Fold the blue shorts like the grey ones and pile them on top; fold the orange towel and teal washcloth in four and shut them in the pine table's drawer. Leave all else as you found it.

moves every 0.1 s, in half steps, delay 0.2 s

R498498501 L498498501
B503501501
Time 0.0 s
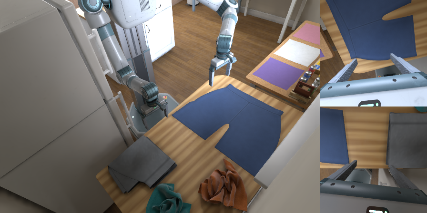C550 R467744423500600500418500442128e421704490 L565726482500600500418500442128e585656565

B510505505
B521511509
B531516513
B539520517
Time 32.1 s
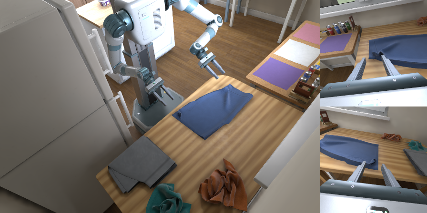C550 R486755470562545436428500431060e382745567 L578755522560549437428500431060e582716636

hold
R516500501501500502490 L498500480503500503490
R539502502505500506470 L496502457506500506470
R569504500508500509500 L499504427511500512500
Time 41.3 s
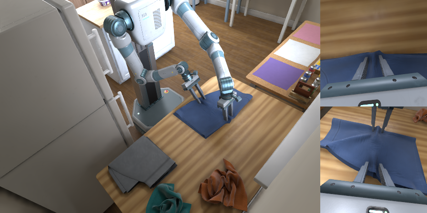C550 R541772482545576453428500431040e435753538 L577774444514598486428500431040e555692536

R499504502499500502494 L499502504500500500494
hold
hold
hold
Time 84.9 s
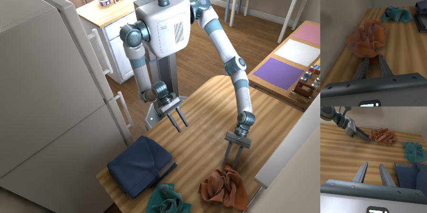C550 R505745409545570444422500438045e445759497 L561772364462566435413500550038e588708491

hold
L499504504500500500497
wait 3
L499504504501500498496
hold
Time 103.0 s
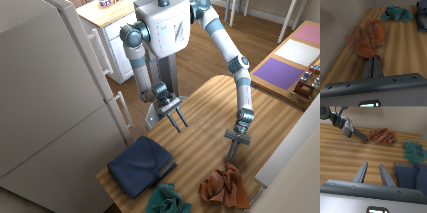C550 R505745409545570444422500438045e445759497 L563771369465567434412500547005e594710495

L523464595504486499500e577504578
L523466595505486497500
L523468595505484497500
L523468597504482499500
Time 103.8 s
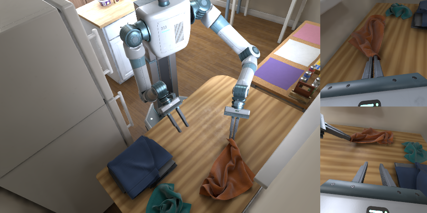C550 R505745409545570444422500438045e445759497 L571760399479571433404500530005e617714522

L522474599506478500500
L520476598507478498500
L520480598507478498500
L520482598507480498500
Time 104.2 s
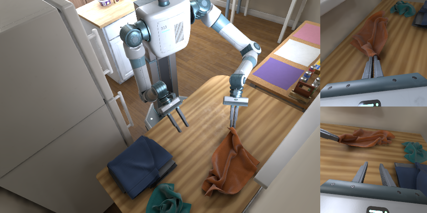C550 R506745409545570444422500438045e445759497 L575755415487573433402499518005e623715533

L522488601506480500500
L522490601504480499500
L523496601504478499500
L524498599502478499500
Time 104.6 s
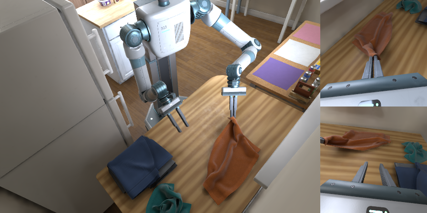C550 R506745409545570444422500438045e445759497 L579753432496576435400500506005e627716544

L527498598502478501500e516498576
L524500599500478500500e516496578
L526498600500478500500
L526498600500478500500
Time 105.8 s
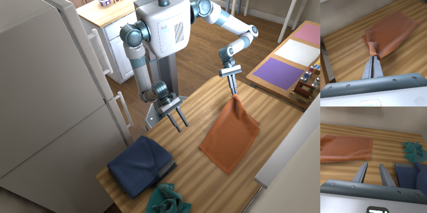C550 R506745409544570444422500438045e446759497 L591753475517576438404500473005e632714581

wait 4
R514500488500498500500 L498500501
R533500474501498502500 L499504504502500501500
R558502455503496503500 L499510504
R576504442505496504500 L499516504
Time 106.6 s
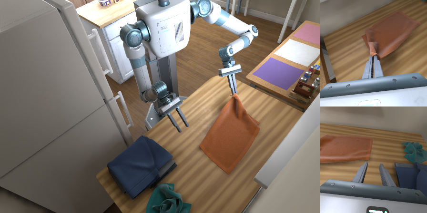C550 R507745408545570444422500438045e447759495 L591753475517576438404500473005e632714581

R589508433505494504500 L499518504
R591510429505494506500 L498518506502500501500
R591514429505494506500 L498518508
R588516431506494506500 L498518506
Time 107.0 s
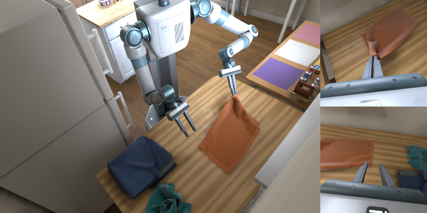C550 R519747398544573447423500436045e457755484 L591756475517577438404500473005e632715583

R588520431507494504500 L498518506502500499500
R584522431505494504500 L498518506
R582524431505494504500 L498518506502500501500
R579526432505494506500 L498520506502500501500
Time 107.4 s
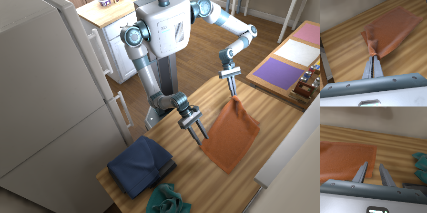C550 R532749388543576451425500433045e465751475 L591759476517578439404500473005e631715584

R579528432505494506500e558450447 L498518506
R579532432505496506500 L498518506502500501500
R580540428505498504500 L498518506502500501500
R579550426505500504500 L498518506
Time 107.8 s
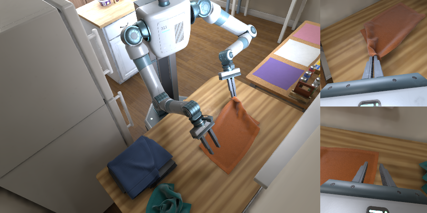C550 R548755375542579456428500431045e476742463 L591762477517578440404500473005e631716585

R571562432505500504500 L498518506502500501500
R557568444503500503500 L499518504
R536568465501500502500 L499514504502500501500
R516560482 L499510504
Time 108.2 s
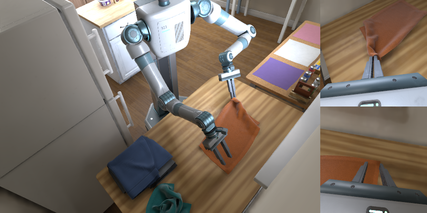C550 R561763363540582459428500430045e485732454 L591766478516579441404500473005e630716586

R504542495500500500500
L497502503
L498500501
hold
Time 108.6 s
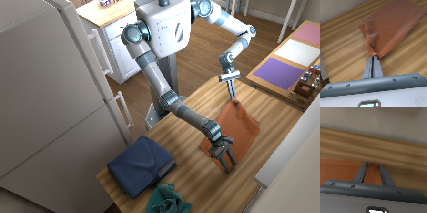C550 R564772360539583459428500430045e486730453 L591768478516579441404499473005e630716587

hold
hold
hold
R496504501500500500494
R494504498500500500490
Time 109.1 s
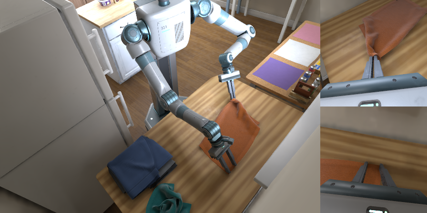C550 R564773360540582459428500430045e486730453 L591768478516579441404499473005e630716587

hold
R493504496500500500490
R491504495500500500490
R491504495502500501495
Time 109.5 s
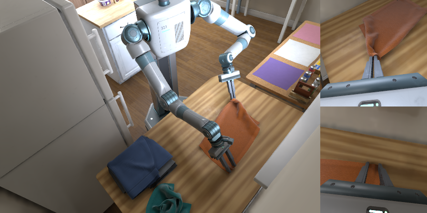C550 R564773360540582459429500430025e486731453 L591768478516579441404499473005e630716587

R491504495
R490504497499500502494
R490504497
R490504497499500502493
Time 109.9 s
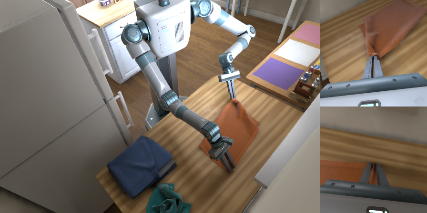C550 R564773359540582460429500430014e485730453 L591768478516579441404499473005e630716587

R489504495500502500493
R489504495
R489504495
hold
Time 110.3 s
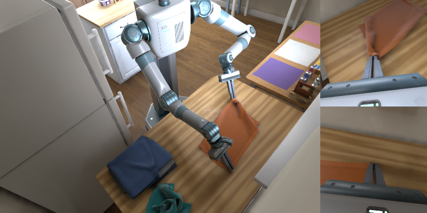C550 R563773358540582459428500430006e485730452 L591768478516579441404499473005e630716587

hold
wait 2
R491500495
R486496492
R482490484
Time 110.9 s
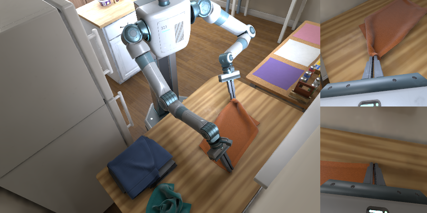C550 R563773358540582459428500430006e485730452 L591768478516579441404499473005e630716587

R479486481
R477482478
R475482478
R473486477
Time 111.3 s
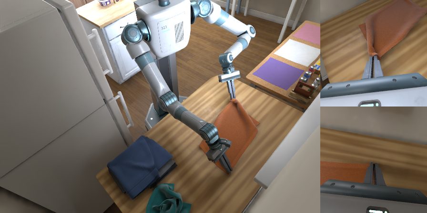C550 R560771355540582459428500430006e483730450 L591768478516579441404499473005e630716587

R472490477 L499498502501500498515
R472494477 L501494504
R472494475 L502492507500500500524
R472496477 L503486509
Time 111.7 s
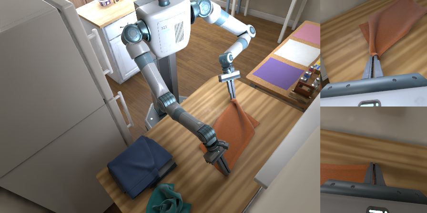C550 R556770351539582459428500430006e481729448 L592768478516579442404500473020e630716587

R472496477 L504480514500498500500e514482502
R471496479 L507462517500494500500
R472496477 L513446519500488500505
R470496476 L519430514502480501500
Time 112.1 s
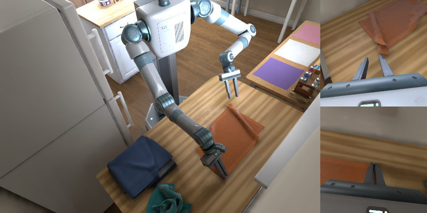C550 R552769347539582459428500430006e479728445 L593766480516579442404500473040e632714588

R468496476 L524424503504472501500
R467498477 L530426469506468502500
R469498478 L540438437506466502500
R472498481 L541456414506470502500
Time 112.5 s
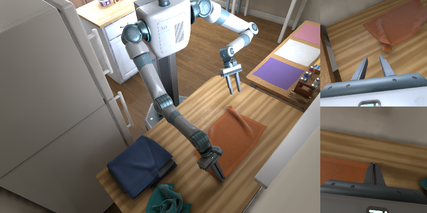C550 R547769344539582459428500430006e476727443 L596755481522580445408499462045e633713582

R477498485 L535474414506476502500
R486498492 L521484439
R492496498
hold
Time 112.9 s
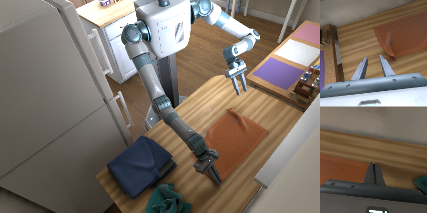C550 R543769340539582459428500430006e474726441 L603748468530582452415500447045e631716565

L498498499
hold
hold
hold
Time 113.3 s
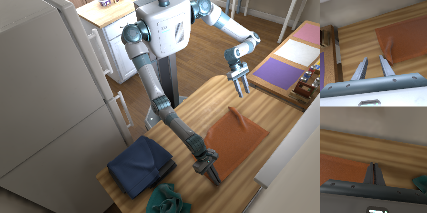C550 R543769340540582459428500430006e474726441 L603748466530583453416500446045e631716563

hold
R498496499
hold
hold
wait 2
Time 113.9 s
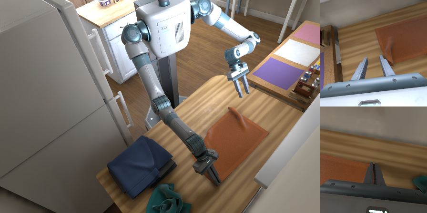C550 R543769340539582459428500430006e474726441 L603748466530583452416500446045e631716563

L503498482502498501500e501494477
R498498501 L510500459503496503500
L520502429507494504500
L526504408508494507500
L528508396510494507500
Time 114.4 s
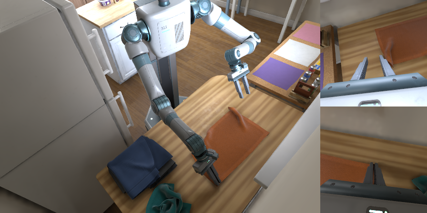C550 R543769340539582459428500430006e474726441 L604748462530583454417500445045e630716558

L530510394510494507500
L529512398510492507500
L530516401510492509500
L530518402510492509500
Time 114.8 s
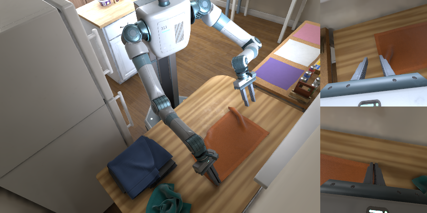C550 R543769340539582459428500430006e474726441 L609750445528587460419500442045e627715543

L531522407510492509500e473480410
L529524411510492507500
L531528413510494507500
L533538412510494507500
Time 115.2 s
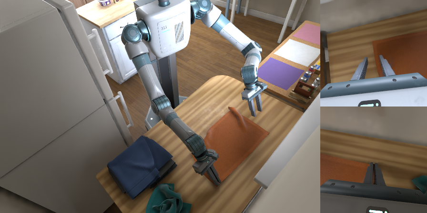C550 R543769340539582459428500430006e474726441 L614753431525591467421499438045e623714531

L535550412508494507500
L530566423508494507500
L524576441508496507500
L515574465
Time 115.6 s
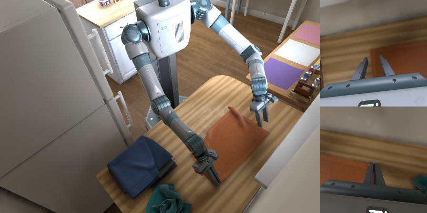C550 R543769340539582459428500430006e474726441 L620761414522594475424500435045e615709514

L507564483
L503542497
hold
hold
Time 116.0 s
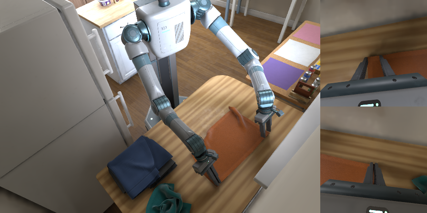C550 R543769340539582459428500430006e474726441 L623771408519596478425500434045e611709508

hold
hold
L499504502500498500494
L498504501500498500490
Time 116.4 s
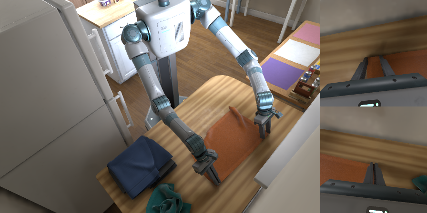C550 R543769340540582459428500430006e474726441 L623774408520595478425500434045e610710508

L496504501500500500493
L496504501500500500490
L496504499
L496504499500500500495
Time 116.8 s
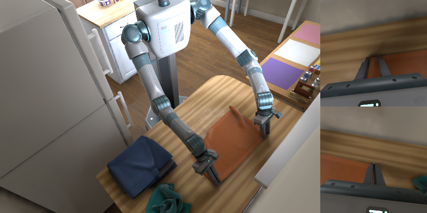C550 R543769340540582459428500430006e474726441 L622774408520595478425500434025e609710508

L494504498
L496504501500500500493
L496504501
L496504501502500501493
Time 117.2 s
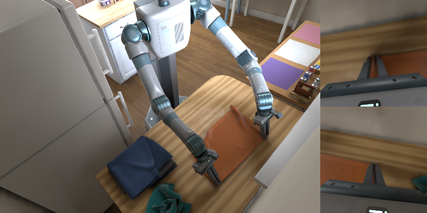C550 R543769340540582459428500430006e474726441 L622774407519595477425499434014e609710508

L494504498502500501493
L493504496
L492504498
hold
